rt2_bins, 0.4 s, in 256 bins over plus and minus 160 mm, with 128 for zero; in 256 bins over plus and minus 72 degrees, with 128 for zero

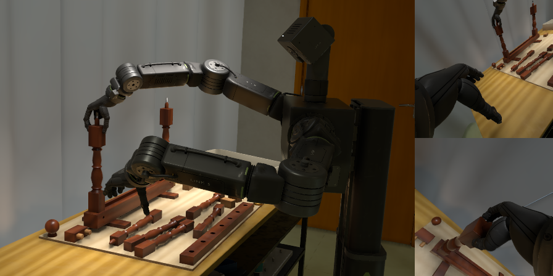R 710 -146 341, 6 -3 -100, 96 -28 6, 37, tips 13 12 104, 20 61 105, 4 61 105, -9 36 47, -18 35 43. L 493 362 275, -1 -40 -92, -77 58 -25, 81, tips 13 10 103, 18 -89 104, 3 -90 105, -11 -90 102, -24 -88 86. Base. Camera 261 1556 658, 6 -98 -19, -100 -6 4

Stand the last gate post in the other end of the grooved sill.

0 128 128 129 128 128 129 103 128 121 127 128 135 128 128 135 128 128 126 130 128 128 130 127 128 128 128 128 128 0 128 128 128 128 128 128 128 128 128 128 128 128 128 128 128 128 128 128
